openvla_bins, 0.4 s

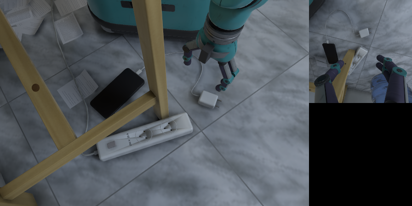R 105 -64 555, -4 43 90, 78 58 -24, 71, tips 0 -44 122, 10 41 123, -10 41 123. Camera 688, -7 -41 -91

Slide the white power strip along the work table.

120 157 151 120 141 182 142 128 131 127 128 131 128 128 131 128
